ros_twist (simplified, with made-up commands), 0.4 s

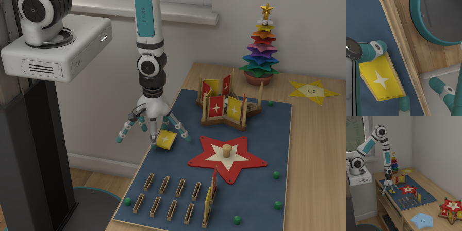R 366 2 799, -1 0 -100, -28 96 0, 84, tips 0 -50 147, 104 -34 136, 28 39 146, -30 42 147, -105 -35 136. Base. Camera 691 -1012 1561, -21 81 -54, 97 25 0

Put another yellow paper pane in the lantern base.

twist: {linear: {x: 0.005, y: -0.001, z: 0.042}, angular: {x: 0.00, y: 0.01, z: -0.43}}
gripper: {position: 0.080}
thumb: {thumb_x: 0.000, thumb_y: -0.003, thumb_z: 0.001}
index: {index_x: 0.015, index_y: -0.004, index_z: -0.011}
middle: {middle_x: 0.000, middle_y: 0.000, middle_z: 0.000}
ring: {ring_x: 0.000, ring_y: 0.000, ring_z: 0.000}
little: {little_x: -0.007, little_y: -0.002, little_z: -0.004}
cmd_vel: {linear: {x: 0.000, y: 0.000}, angular: {z: 0.000}}
